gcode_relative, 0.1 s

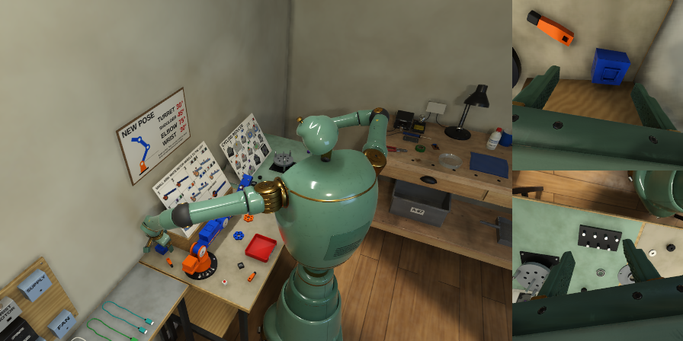R 436 -240 248, 1 1 -100, -89 45 0, 65. L 366 638 70, 26 -12 -96, 81 56 15, 96. Base. Camera -797 671 1354, 72 -33 -62, -42 -91 -1

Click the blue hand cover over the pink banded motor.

T2 G91 G1 X3.0 Y0.7 Z-4.5 A0.0 B0.0 C1.5 S96.0
